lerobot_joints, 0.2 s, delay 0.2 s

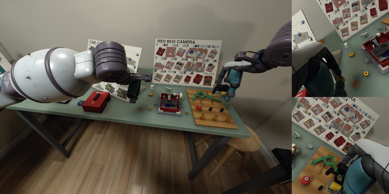R joints 133 67 -87 122 66 -76 58, 713 -272 138, 1 0 -100, 100 -1 1, 56, tips 22 6 154, 22 110 155, 9 55 79. L joints 113 51 -70 133 52 -94 74, 655 122 93, 5 0 -100, -100 0 -5, 7, tips 24 -37 133, 27 -73 135, 9 -55 81. Torso joints 282. Base. Head 9 39. Camera 262 13 422, 77 12 -63, 15 -99 0
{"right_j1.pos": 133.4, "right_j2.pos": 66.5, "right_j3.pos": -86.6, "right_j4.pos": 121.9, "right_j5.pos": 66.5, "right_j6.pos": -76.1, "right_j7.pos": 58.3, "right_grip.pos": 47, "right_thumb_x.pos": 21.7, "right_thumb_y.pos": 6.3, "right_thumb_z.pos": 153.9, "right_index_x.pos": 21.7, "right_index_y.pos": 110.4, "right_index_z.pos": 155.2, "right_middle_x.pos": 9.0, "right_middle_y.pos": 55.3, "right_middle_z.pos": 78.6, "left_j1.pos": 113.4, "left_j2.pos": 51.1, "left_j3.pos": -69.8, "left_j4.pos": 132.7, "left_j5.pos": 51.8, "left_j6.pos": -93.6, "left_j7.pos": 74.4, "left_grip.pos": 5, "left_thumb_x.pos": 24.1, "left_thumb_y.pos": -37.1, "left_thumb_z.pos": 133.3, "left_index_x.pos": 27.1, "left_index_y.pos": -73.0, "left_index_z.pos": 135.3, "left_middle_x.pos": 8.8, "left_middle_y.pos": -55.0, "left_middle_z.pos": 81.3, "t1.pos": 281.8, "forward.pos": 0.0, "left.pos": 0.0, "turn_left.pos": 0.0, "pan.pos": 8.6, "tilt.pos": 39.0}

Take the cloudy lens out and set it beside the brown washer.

{"right_j1.pos": 133.5, "right_j2.pos": 66.5, "right_j3.pos": -86.6, "right_j4.pos": 121.9, "right_j5.pos": 66.5, "right_j6.pos": -76.2, "right_j7.pos": 58.3, "right_grip.pos": 35, "right_thumb_x.pos": 21.6, "right_thumb_y.pos": 19.7, "right_thumb_z.pos": 154.2, "right_index_x.pos": 22.4, "right_index_y.pos": 97.7, "right_index_z.pos": 156.2, "right_middle_x.pos": 9.0, "right_middle_y.pos": 54.9, "right_middle_z.pos": 79.3, "left_j1.pos": 107.2, "left_j2.pos": 56.6, "left_j3.pos": -72.3, "left_j4.pos": 134.8, "left_j5.pos": 45.7, "left_j6.pos": -87.7, "left_j7.pos": 73.9, "left_grip.pos": 0, "left_thumb_x.pos": 25.0, "left_thumb_y.pos": -40.6, "left_thumb_z.pos": 131.3, "left_index_x.pos": 27.7, "left_index_y.pos": -69.2, "left_index_z.pos": 133.6, "left_middle_x.pos": 8.8, "left_middle_y.pos": -55.1, "left_middle_z.pos": 81.3, "t1.pos": 281.5, "forward.pos": 0.1, "left.pos": 0.0, "turn_left.pos": 0.0, "pan.pos": 8.5, "tilt.pos": 39.0}
